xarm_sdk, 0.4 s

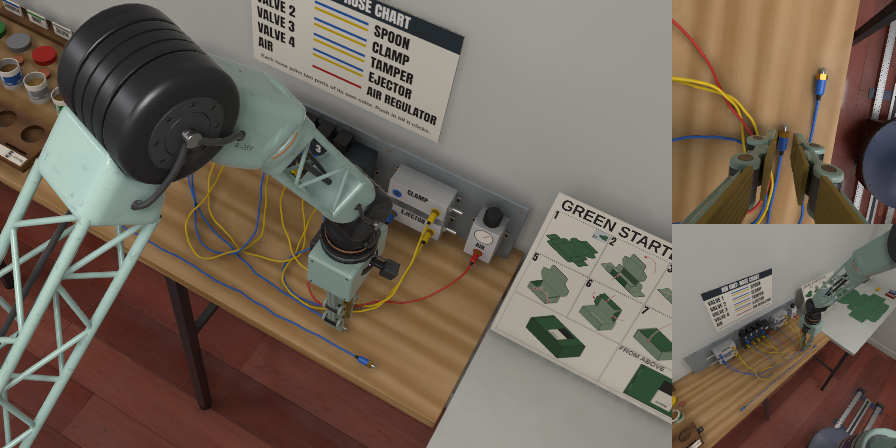R 645 -279 904, 0 0 -100, -100 10 0, 19. Base. Camera 33 -484 2098, 54 20 -82, 42 -91 5
arm.set_servo_cartesian([644.7, -279.0, 904.0, -179.9, 0.1, -95.6])
arm.set_gripper_position(93)
base.move(0.0, 0.0, 0.0)

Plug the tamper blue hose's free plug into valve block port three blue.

arm.set_servo_cartesian([645.9, -274.9, 876.2, -180.0, 0.0, -95.6])
base.move(0.0, 0.1, 0.0)
